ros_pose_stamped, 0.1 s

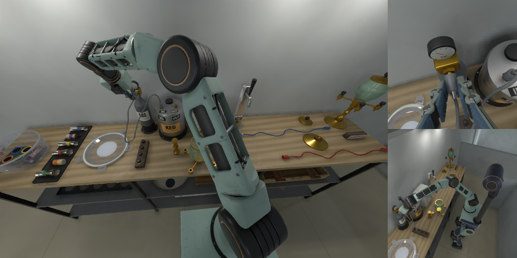R 609 392 307, 54 -2 -84, -1 -100 2, 19. Base. Head -5 47. Camera -5 127 686, 68 -6 -73, -9 -100 0
pose: {position: {x: 0.6091, y: 0.3915, z: 0.3073}, orientation: {x: 0.959, y: -0.004, z: 0.283, w: 0.011}}
gripper: {position: 0.0194}
base: {forward: 0.0000, left: 0.0000, turn_left: 0.000}
head: {pan: -0.085, tilt: 0.821}

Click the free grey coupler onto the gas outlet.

pose: {position: {x: 0.6272, y: 0.3910, z: 0.3073}, orientation: {x: 0.955, y: -0.003, z: 0.296, w: 0.008}}
gripper: {position: 0.0000}
base: {forward: 0.0001, left: 0.0000, turn_left: 0.000}
